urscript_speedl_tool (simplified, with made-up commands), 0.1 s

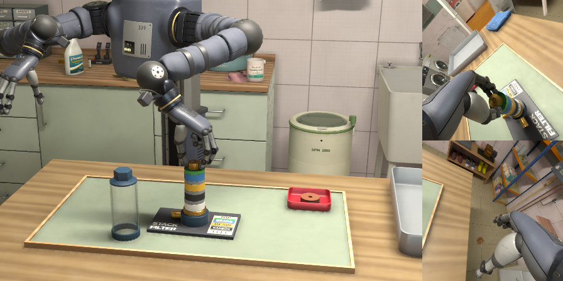R -510 453 1604, 0 100 0, -58 0 -81, 96, tips 15 -12 123, 21 106 124, 4 106 125, -13 107 122, -28 104 102. L -39 518 1348, 0 100 0, -97 0 24, 27, tips 15 -26 125, 24 -67 126, 6 -68 126, -10 -40 66, -21 -39 59. Base. Camera 693, 0 33 95, 100 0 0

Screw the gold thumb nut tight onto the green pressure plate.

right: speedl(in_tool([0.000, 0.000, 0.000, 0.00, 0.00, 0.00]), a=5)
right: rq_move(0)
right: set_thumb([0.000, 0.000, 0.000])
right: set_index([0.000, 0.000, 0.000])
right: set_middle([0.000, 0.000, 0.000])
right: set_ring([0.000, 0.000, 0.000])
right: set_little([0.000, 0.000, 0.000])
left: speedl(in_tool([0.000, 0.000, 0.000, 0.00, 0.00, 0.00]), a=5)
left: rq_move(227)
left: set_thumb([0.000, 0.000, 0.000])
left: set_index([-0.004, -0.015, -0.006])
left: set_middle([0.000, -0.012, -0.008])
left: set_ring([0.000, 0.000, 0.000])
left: set_little([0.000, 0.000, 0.000])
set_base([0.000, 0.000, 0.00])
